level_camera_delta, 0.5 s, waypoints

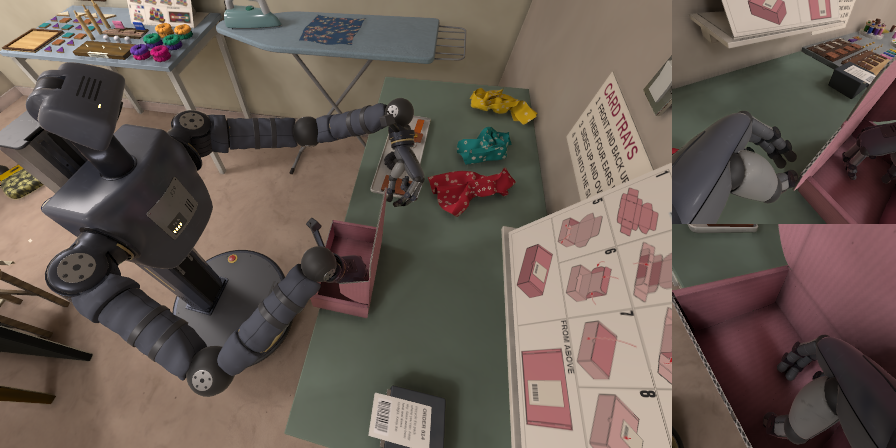R -26 781 361, -26 96 13, 93 21 30, 49, tips 15 14 124, 23 80 125, 6 76 125, -10 40 66, -21 39 60. L 117 653 513, -46 74 -48, -77 -6 64, 8, tips 15 -36 124, 24 -58 125, 6 -59 125, -10 -40 66, -22 -39 59. Base. Camera 1605, -5 83 56, 100 6 0

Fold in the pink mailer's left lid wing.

R499512499500500504511t500500500i500500500m500523503r500500500l500500500 L437502487496463490502t501501500i500500500m500500500r500500500l501500500 B500500500
